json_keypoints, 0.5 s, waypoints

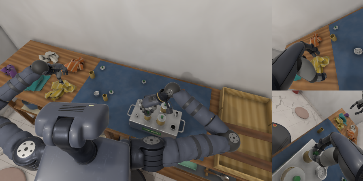R 343 -233 210, -1 0 -100, 4 100 0, 5, tips 15 36 124, 24 56 125, 6 56 125, -10 43 56, -22 42 50. L 552 278 270, 0 1 -100, -100 1 0, 59, tips 15 -9 124, 24 -84 125, 6 -84 125, -10 -40 66, -21 -39 59. Base. Camera -105 -173 1029, 59 1 -81, 0 -100 -1
{"right": {"points": [343.3, -234.0, 329.8, 342.2, -246.0, 209.7, 343.1, -220.8, 209.9], "thumb": [14.7, 35.7, 124.2], "index": [23.5, 56.1, 125.2], "middle": [5.7, 55.7, 124.9], "ring": [-10.1, 43.4, 55.7], "little": [-21.7, 41.8, 50.5]}, "left": {"points": [551.9, 277.7, 389.9, 512.0, 278.6, 269.9, 591.5, 278.1, 269.8], "thumb": [15.1, -9.3, 124.4], "index": [24.0, -83.9, 125.3], "middle": [6.2, -83.7, 125.4], "ring": [-9.7, -40.3, 65.6], "little": [-21.4, -39.3, 59.4]}, "base": [0.0, 0.0, 0.000]}

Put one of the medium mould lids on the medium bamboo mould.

{"right": {"points": [344.1, -234.4, 339.6, 342.8, -250.2, 219.5, 344.1, -217.3, 219.7], "thumb": [14.6, 31.4, 124.7], "index": [23.8, 61.0, 125.6], "middle": [5.7, 60.3, 125.3], "ring": [-10.2, 43.7, 55.5], "little": [-21.3, 41.8, 50.5]}, "left": {"points": [566.3, 228.8, 350.6, 530.2, 232.4, 230.7, 602.2, 226.4, 230.6], "thumb": [15.2, -11.9, 124.5], "index": [24.0, -80.9, 125.3], "middle": [6.1, -80.6, 125.5], "ring": [-9.7, -40.3, 65.8], "little": [-21.0, -39.1, 59.4]}}
